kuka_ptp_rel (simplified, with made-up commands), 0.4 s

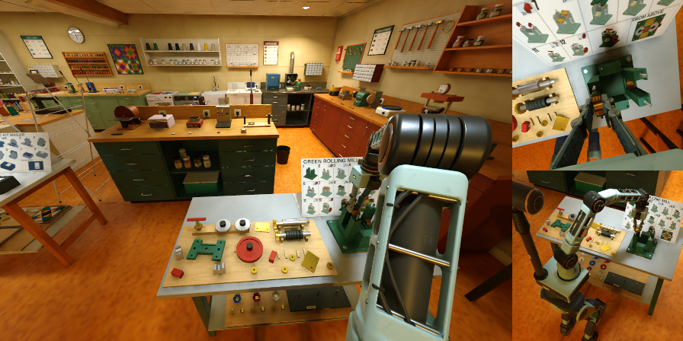R joints 16 33 -8 82 5 65 -34, 548 -209 182, 0 0 -100, 16 -99 0, 19. Torso joints 341. Base. Camera 9 143 679, 84 8 -54, 9 -100 0

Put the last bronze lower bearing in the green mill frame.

PTP_REL {A1 0.10, A2 0.87, A3 0.13, A4 1.07, A5 0.12, A6 -1.94, A7 -0.13}
GRIP(10.6)
